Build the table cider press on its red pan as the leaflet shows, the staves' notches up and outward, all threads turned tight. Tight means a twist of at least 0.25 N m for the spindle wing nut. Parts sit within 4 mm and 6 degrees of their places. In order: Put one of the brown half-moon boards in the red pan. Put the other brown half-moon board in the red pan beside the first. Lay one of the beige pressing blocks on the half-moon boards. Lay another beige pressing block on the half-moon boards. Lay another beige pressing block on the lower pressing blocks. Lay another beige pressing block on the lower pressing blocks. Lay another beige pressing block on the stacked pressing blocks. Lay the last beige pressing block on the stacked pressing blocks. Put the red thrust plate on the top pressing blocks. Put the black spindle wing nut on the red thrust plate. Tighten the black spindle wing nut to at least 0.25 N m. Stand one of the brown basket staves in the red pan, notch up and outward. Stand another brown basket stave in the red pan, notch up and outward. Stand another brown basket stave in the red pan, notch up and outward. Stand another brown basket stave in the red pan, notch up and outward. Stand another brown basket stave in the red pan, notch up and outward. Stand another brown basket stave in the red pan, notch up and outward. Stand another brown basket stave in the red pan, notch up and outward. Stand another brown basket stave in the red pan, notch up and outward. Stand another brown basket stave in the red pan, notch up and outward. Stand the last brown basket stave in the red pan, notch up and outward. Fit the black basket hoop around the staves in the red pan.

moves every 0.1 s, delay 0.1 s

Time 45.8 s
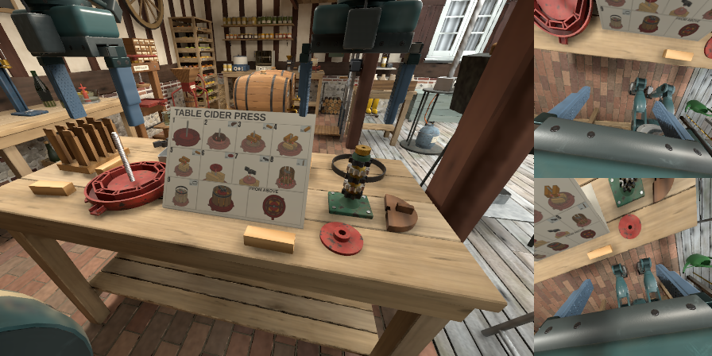C531 R529519328499600501595501468110e565484265 L438521329500600500595500469110e398485268 E519531

hold
R500498500 L500499500
R500494500e500495500 L500495500e500495500
R500489500e500488500 L500489500e500488500
R500484500e501482500 L500484500e500483500
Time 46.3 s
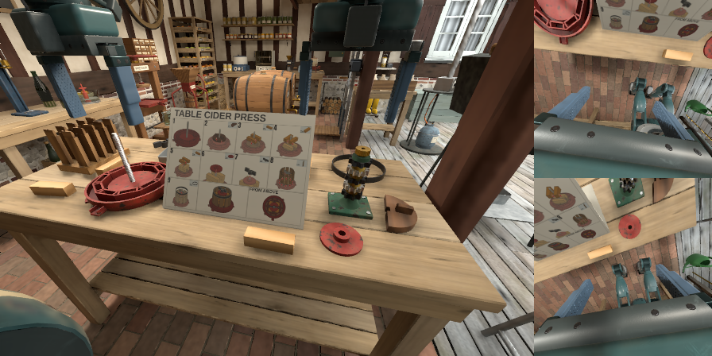C531 R529518328499600501595501468110e564484265 L438521329500600500595500469110e398485268 E519531

R500480500e500480500 L500480500e500480500
R500476500e499479500 L500475500e501478500
R500475500e498479500 L500474500e502478500
R500475500e498479500 L500476500e501478500
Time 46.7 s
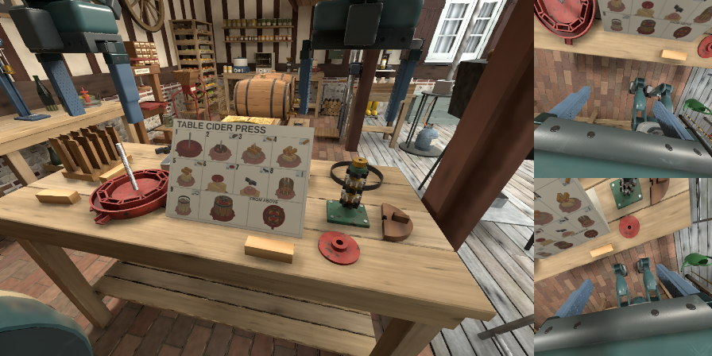C531 R529517328499600501595501468110e564484265 L438519329500600500595500469110e399484268 E519531

R500478500e500479500 L500478500e500479500
R500479500e500479500 L500479500e500479500
R500481500e501479500 L500481500e500480500
R500480500e500480500 L500480500e500480500
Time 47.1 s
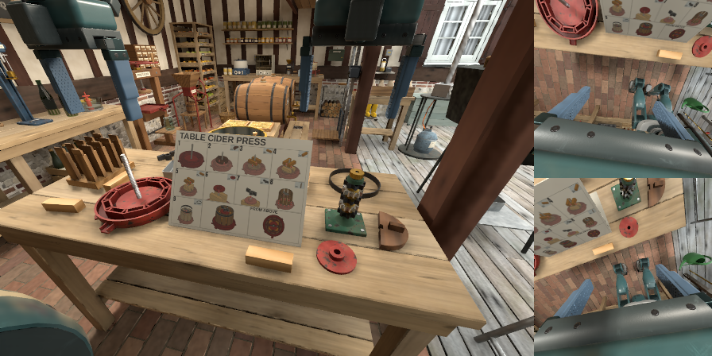C531 R529517328499600501595501468110e564484265 L438519328500600500595500469110e399484268 E519531

R500480500e500480500 L500480500e500480500
R500481500e500480500 L500481500e500480500
R500481500e500480500 L500481500e500480500
R500481500e501480500 L500481500e500480500
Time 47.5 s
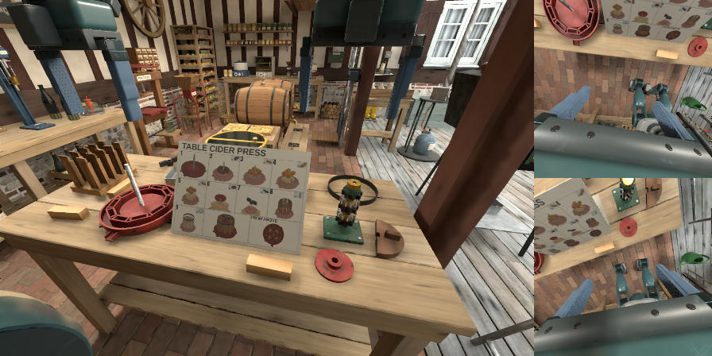C531 R529517328500600501595501468110e564484265 L438519328500600500595500469110e399484268 E519531

R500480500e500480500 L500480500e500480500
R500480500e500480500 L500480500e500480500
R500479500e500480500 L500479500e500480500
R500481500e500480500 L500481500e500480500
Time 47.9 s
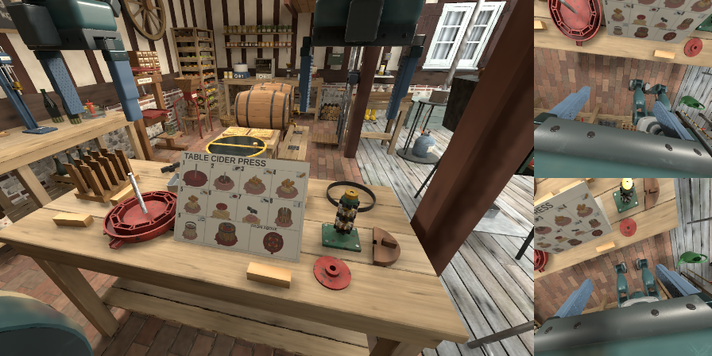C531 R529517328500600501595501468110e564484265 L438519328500600500595500469110e399484268 E519531

R500481500e500480500 L500481500e500480500
R500480500e500480500 L500480500e500480500
R500480500e500480500 L500480500e500480501
R500481500e501480500 L500481500e499481501
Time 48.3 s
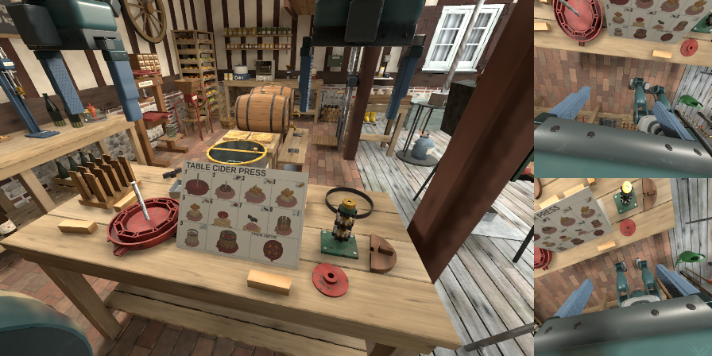C531 R529517328499600501595501468110e564484265 L438519328500600500595500469110e399484268 E519531

R500484500e502480500 L500485500e498481500
R500490500e503484500 L500490500e498485500
R500496500e502492500 L500495500
hold
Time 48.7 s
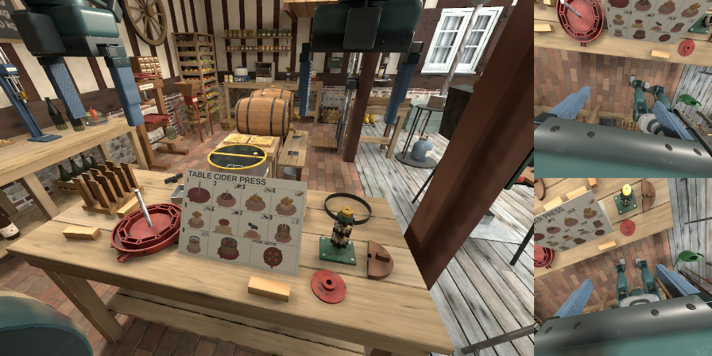C531 R529519328500600501595501468110e565484265 L438521328500600500595500469110e398485268 E519531

hold
hold
hold
R500499500
B505502508
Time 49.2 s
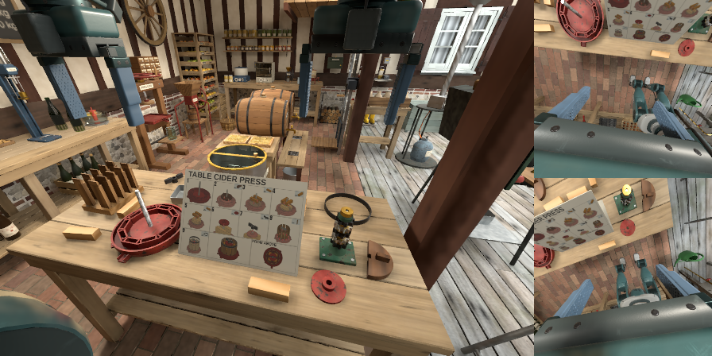C531 R529519328499600501595501468110e565484265 L438521328500600500595500469110e398485268 E519531

B514507523
B524514541
B532519554
B537522562
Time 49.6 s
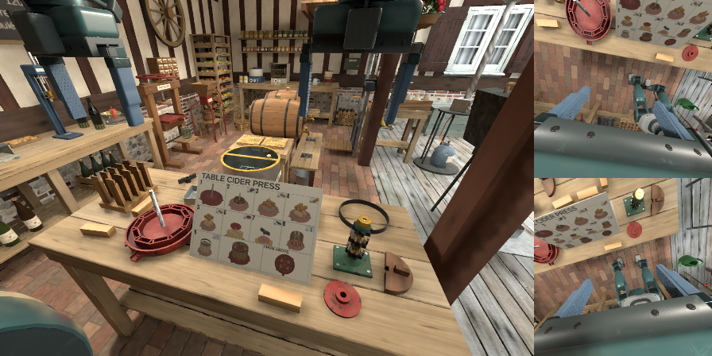C531 R529519328499600501595501468110e565484265 L438521328500600500595500469110e398485268 E519531

B538522563
B534519557
B526515545
B516509529
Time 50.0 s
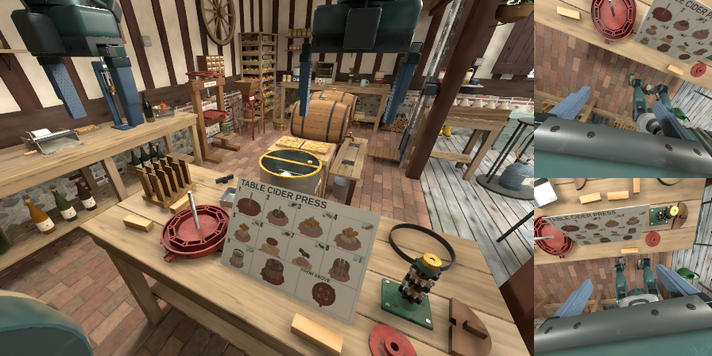C532 R529519328500600500595501468110e565484264 L438521328500600500595500469110e398485267 E519531

hold
hold
hold
hold
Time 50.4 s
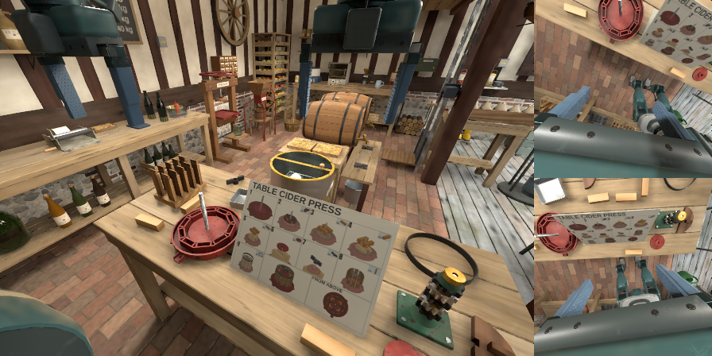C531 R529519328499600501595501468110e564484266 L438521329500600500595500469110e398485268 E519531

hold
hold
hold
hold
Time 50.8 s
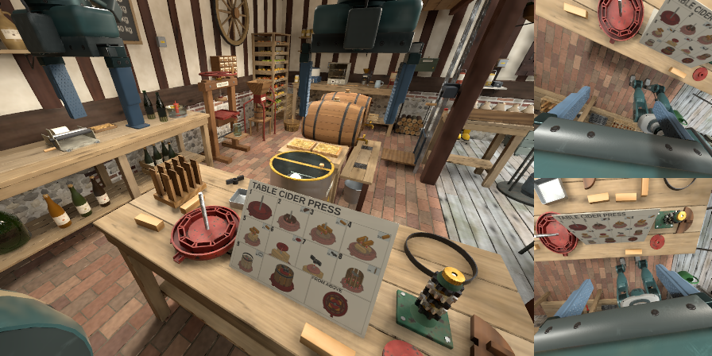C531 R529519328499600501595501468110e565484265 L438521328500600500595500469110e398485268 E519531

hold
R499502502501499501500
R498504505502498502500
R496507508503497503500e507505505
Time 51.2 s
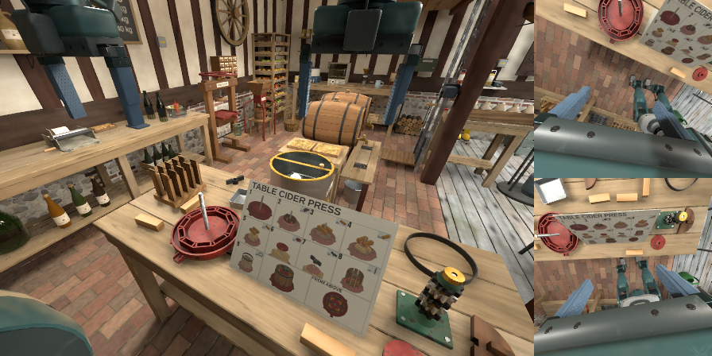C531 R529519329498600502595503469110e565485265 L438521329500600500595500469110e398485268 E519531

R494509511505497504500e510508506
R493511514507496505500e512509507
R491511516508494507500e514511507
R488510518510493509500e517512508
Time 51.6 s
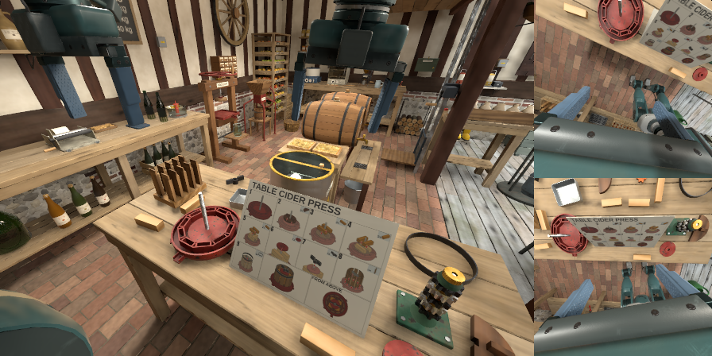C531 R526524335490599511596512476110e570488268 L438521329500600500595500469110e398485268 E519531

R485509521512493510500e519515509
R484505522514493512500e522518509
R482500523517492514500e524521509
R481494523520492516500e526524508
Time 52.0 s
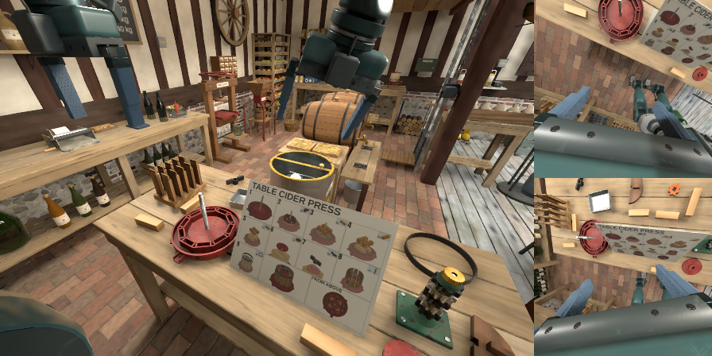C531 R519526344472591529594532491110e579496272 L438521328500600500595500469110e398485268 E519531

R481485523522492518500e527527507
R484474522525493520500e528529506
R489463519528494521500e529532504
R496451515531495523500e530535501
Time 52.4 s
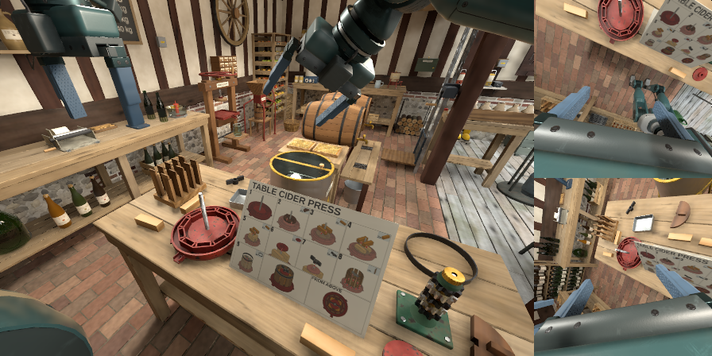C531 R512516354445564553582555517110e591508274 L438521328500600500595500469110e398485268 E519531

R506439510534496525500e530536498
R519430505536499524500e529534494
R527430502537505519500e524523491
R524437500536508511500e517504488
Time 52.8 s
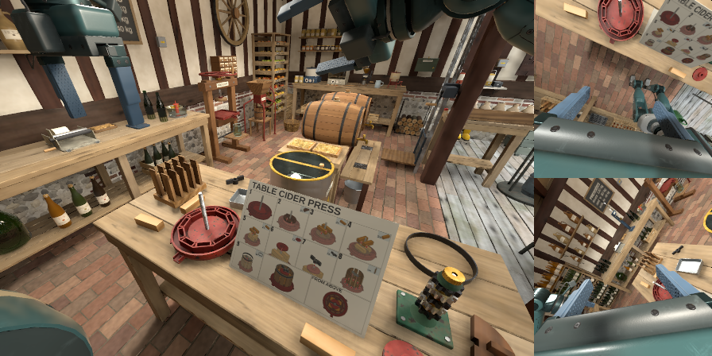C531 R519488357433510573562561549110e603521272 L438521328500600500595500469110e398485268 E519531

R513446494533507505500e512488485
R504453485532502501500e509481484
R496461474531497498500e509482483
R490470465529492494500e508483483
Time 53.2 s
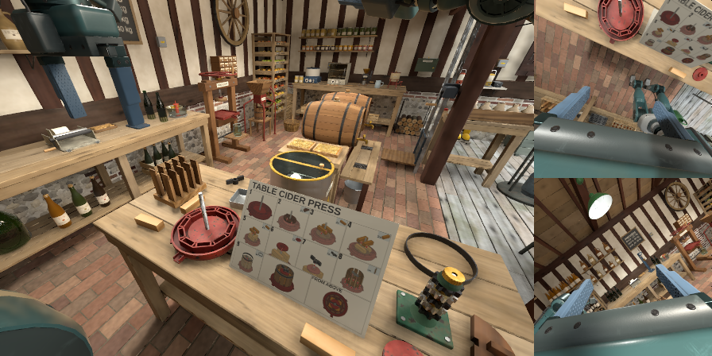C531 R522467351436472571563534570110e607515265 L438521328500600500595500469110e398485268 E519531

R484484458527487489500e507482482
R480499454523484485500e507483481
R479515452519482480500e507485481
R481531453514482476500e507486480
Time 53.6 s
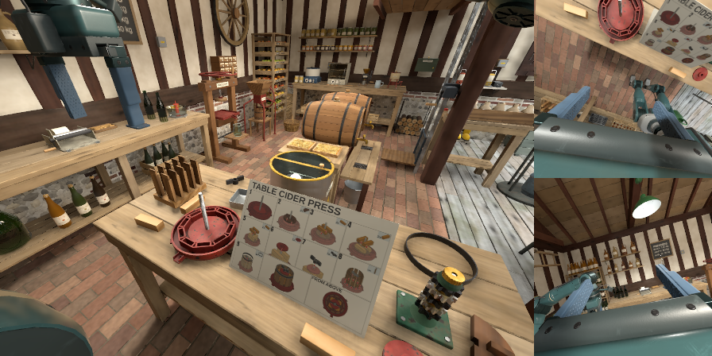C531 R514466331416468543548493588110e611508258 L438521328500600500595500469110e398485268 E519531

R488546457509482472500e507486479
R496557461504484469500e506487479
R506564466500487466500e505489480
R517569471496490464500e505490480
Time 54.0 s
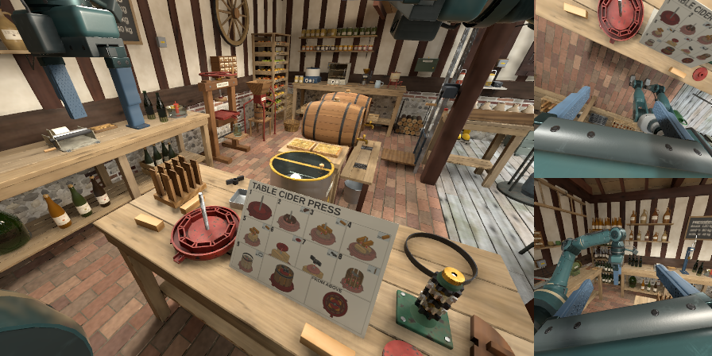C531 R512489314402507520518472594110e614503249 L438521329500600500595500469110e398485268 E519531

R528570477494493464500e504490481
R537568481492496464500e503491482
R545563483490500465500e503493482
R552556485490504466500e503494483
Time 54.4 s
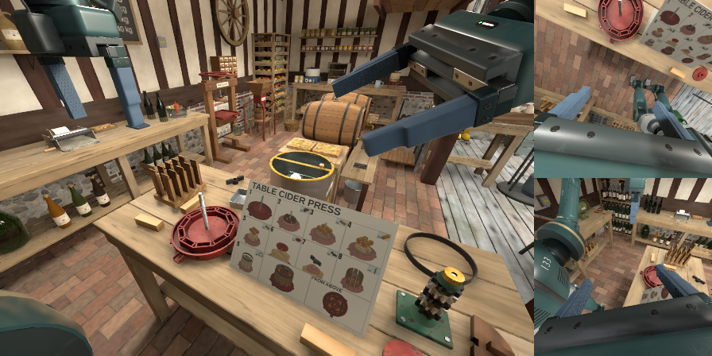C531 R527517306418556511499480598110e616500240 L438521328500600500595500469110e398485268 E519531

R557549486490506467500e503494484
R558541488490508469500e502495486
R557534488491509471500e501496487
R555526488492510473500e501497488
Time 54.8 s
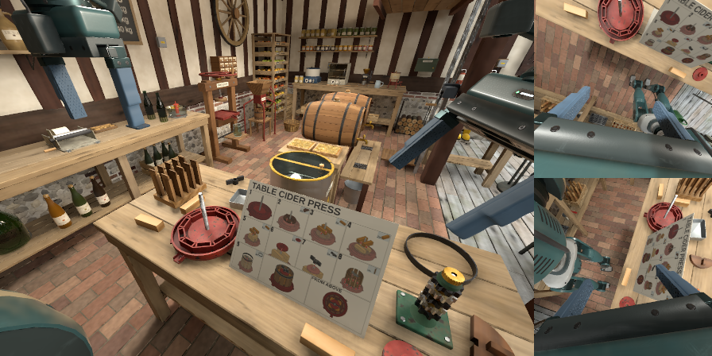C531 R551536300453588508505494600110e618499233 L438521328500600500595500469110e398485268 E519531

R552519488493510476500e501497489
R547514489494510479500e501497491
R541510490495509481500e501498493
R534506491496508484500
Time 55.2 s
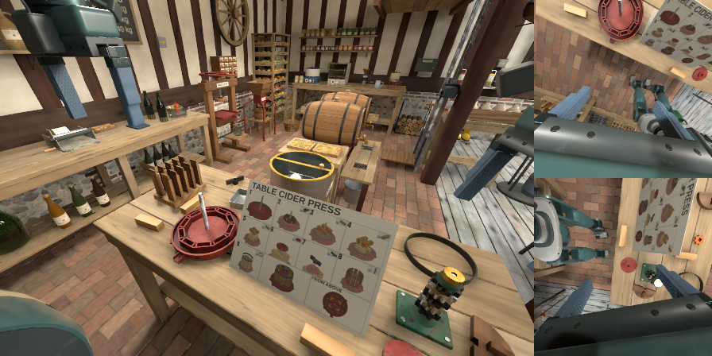C531 R572543295484599504519500598110e618498229 L438521328500600500595500469110e398485268 E519531

R528504492496507487500
R521502494497506491500
R515501496499504494500
R508501497499502496500
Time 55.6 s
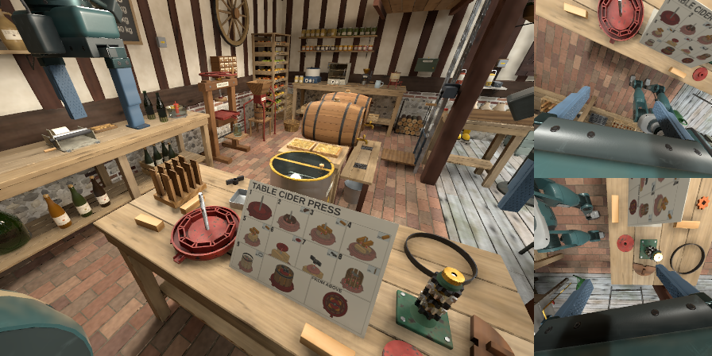C531 R582545292498600501528500596110e619498227 L438521328500600500595500469110e398485268 E519531

hold
R500500500
hold
hold
R508502502501503502500
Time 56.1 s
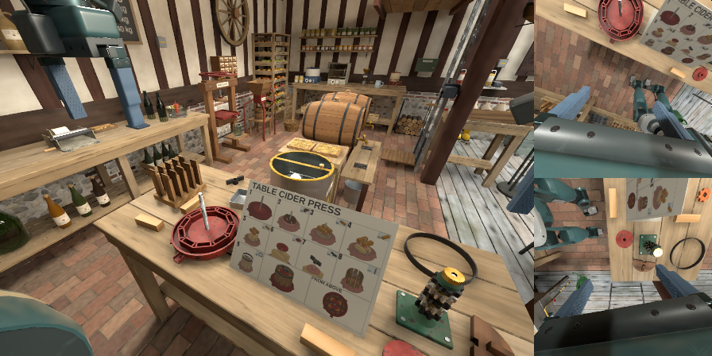C531 R583545292500600500529500596110e618497227 L438521328500600500595500469110e398485268 E519531

R517506504502507504460
R529518505502509506460
R538529506502509506460
R540536507503508505460e518533489
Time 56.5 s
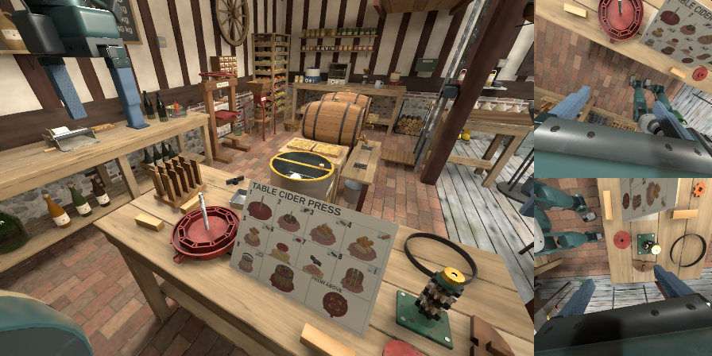C531 R592550294494600502538500592094e624505223 L438521328500600500595500469110e398485268 E519531

R538539507503507504460e517535491
R536540507502507504460e514534494
R534542507502507504466e511531494
R532545506503506503500
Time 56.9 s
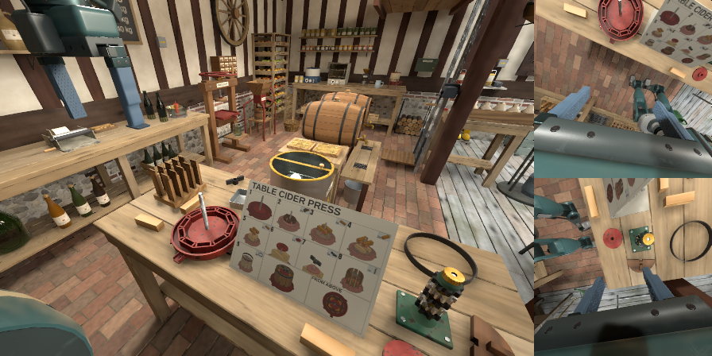C531 R608567297487599506548501588058e630520219 L438521329500600500595500469110e398485268 E519531

R530545506503506503500
R528547505502506503500e505521499
R526549505502505503500e504520500
R523550505502505502500e503518502
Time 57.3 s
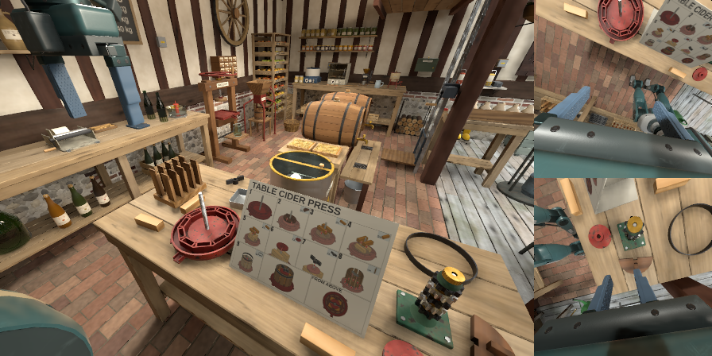C531 R621587299483598511556500583038e633529218 L438521328500600500595500469110e398485268 E519531

R520551504502505502500e502516505
R516552504502504502500
R514553503502504502500
R510553502502504502500e501521510
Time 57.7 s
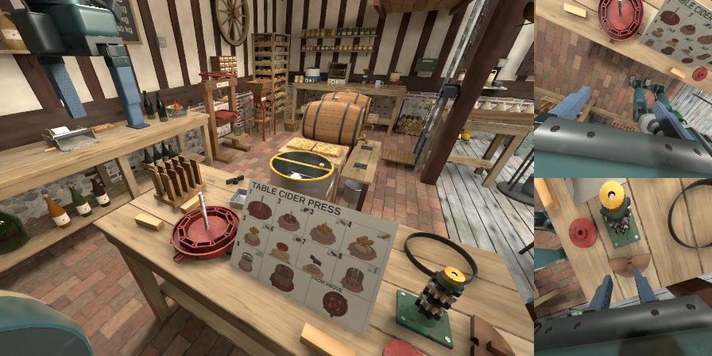C531 R630609301481597514561500580038e633535222 L438521329500600500595500469110e398484268 E519531

R506550502502503501500e500520511
R503540501502502501500
R501526501
R500513500500501500500
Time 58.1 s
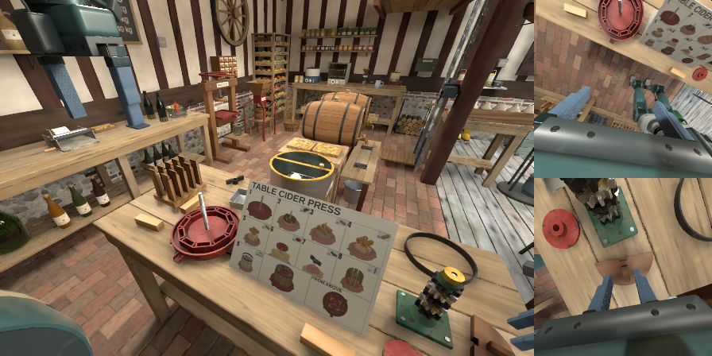C531 R632629301479596517564500577038e633542226 L438521328500600500595500469110e398485268 E519531

hold
hold
hold
hold
R504508497
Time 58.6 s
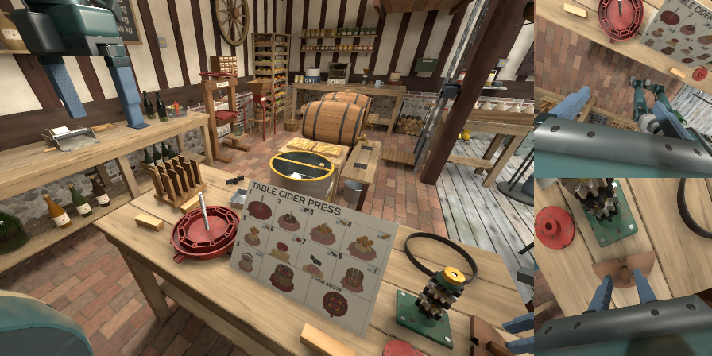C531 R632631301480596517564500577038e633543226 L438521328500600500595500469110e398485268 E519531

R507516495501501500500
R506525496
R503528498
R500525500
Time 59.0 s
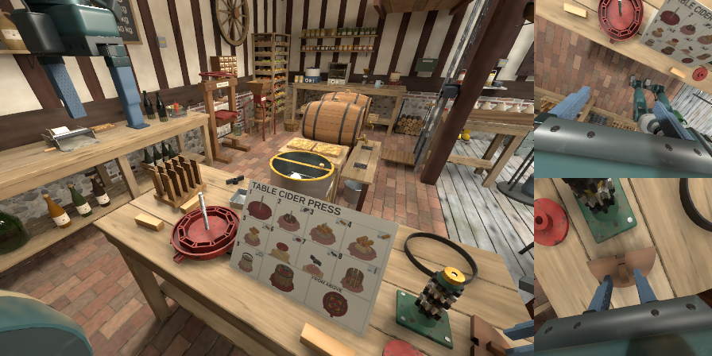C531 R635639300480596518565499576038e632547228 L438521329500600500595500469110e398485268 E519531

R500518500
R500509500
hold
R500500500
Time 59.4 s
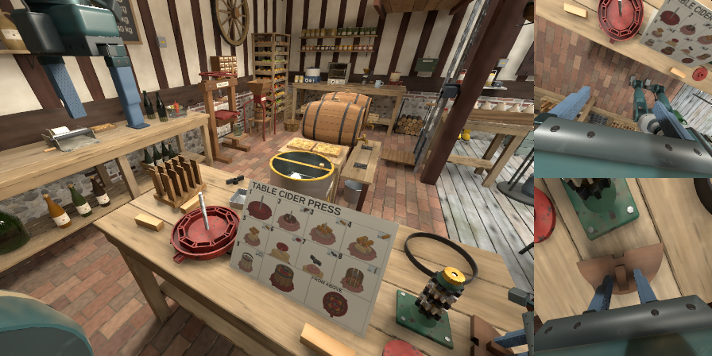C531 R635645300480596518565499576038e632549230 L438521328500600500595500469110e398485268 E519531

R500500500500500499463
hold
R500500500500500500500
hold
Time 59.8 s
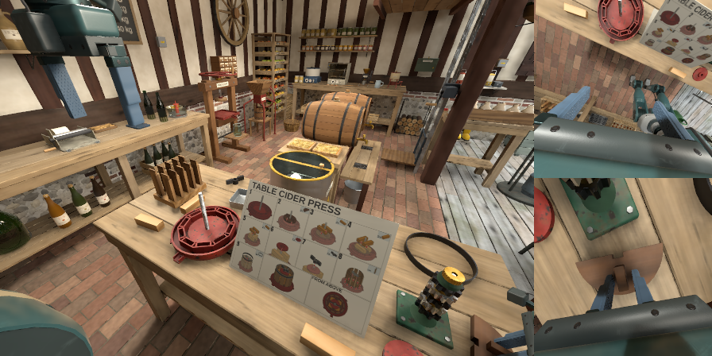C531 R635645300481596518565499576023e632549230 L438521328500600500595500469110e398485268 E519531

hold
hold
hold
hold
R500487500500499500500
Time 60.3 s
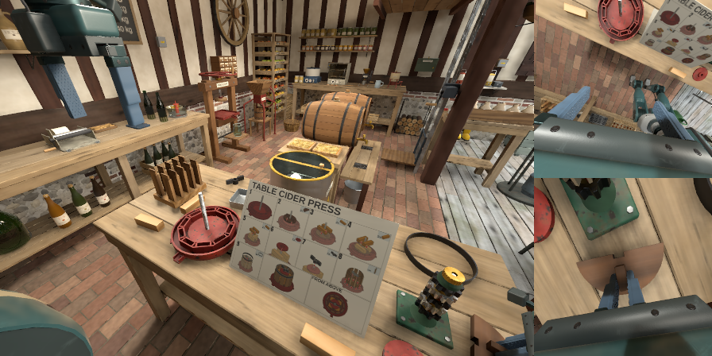C531 R635645300480596518565499576015e632549230 L438521328500600500595500469110e398485268 E519531

R500473500500496500500
R498458501500492500500
R495450502500488500500
R493445505500485500500e501481493
